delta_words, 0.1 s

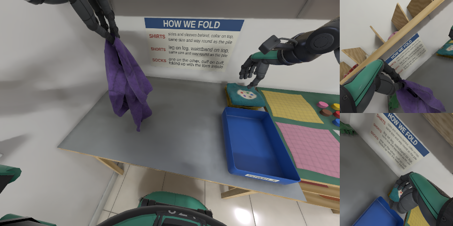R 288 250 374, 0 100 10, -7 -10 99, 40, tips 15 19 124, 21 74 125, 4 74 125, -13 75 122, -28 76 109. L -151 87 351, 19 90 38, -39 43 -81, 0, tips 16 -34 125, 22 -48 125, 8 -48 126, -13 -47 122, -28 -49 109. Base. Head 9 43. Camera 528, -1 76 65, 100 2 0

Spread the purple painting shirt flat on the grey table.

R open 1t500500500m500499500r500500500l500499500 L right 0t503464483i497517491m498510495r500500500l500500500 B500500500 E499500
